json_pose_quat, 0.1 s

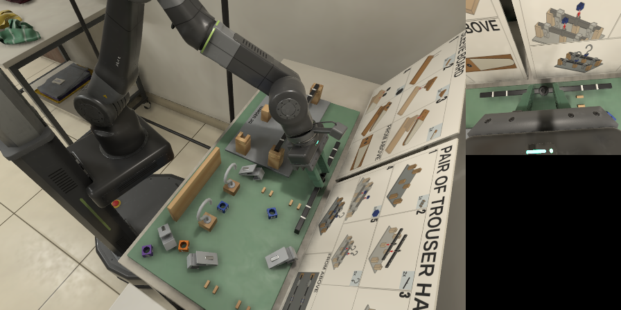R 321 -600 58, 14 -48 -87, -96 -27 0, 38. Base. Camera -84 -746 630, 40 48 -78, 72 -69 -5
{"arm": {"position": [0.321, -0.600, 0.058], "rotation": [0.154, 0.771, -0.582, 0.208], "gripper": 0.038}, "base": [0.000, 0.000, 0.000]}

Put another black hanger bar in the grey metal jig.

{"arm": {"position": [0.320, -0.600, 0.058], "gripper": 0.000}}
